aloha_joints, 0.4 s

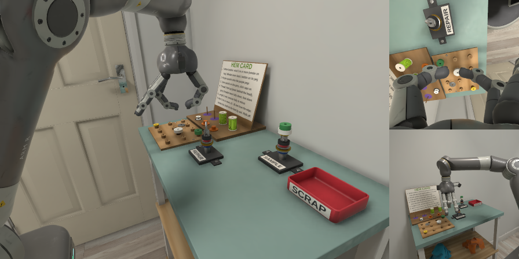R joints 30 30 81 83 -66 111 -148, 524 221 125, 0 0 -100, -95 32 0, 19, tips 0 -22 158, 30 125 157, 0 20 160, -30 125 157. Torso joints 488. Base. Camera 293 -341 300, 40 83 -38, 89 -46 -8
[0.515, 0.520, 1.410, 1.449, -1.145, 1.941, -2.589, 0.12, 0.000, -0.022, 0.158, 0.030, 0.125, 0.157, 0.000, 0.020, 0.160, -0.030, 0.125, 0.157, 0.488, 0.000, 0.000, 0.000]

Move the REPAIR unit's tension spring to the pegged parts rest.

[0.750, 0.509, 1.454, 1.512, -1.115, 1.900, -2.754, 0.12, 0.000, -0.022, 0.159, 0.030, 0.125, 0.156, 0.000, 0.020, 0.160, -0.030, 0.125, 0.157, 0.488, 0.000, 0.000, 0.000]
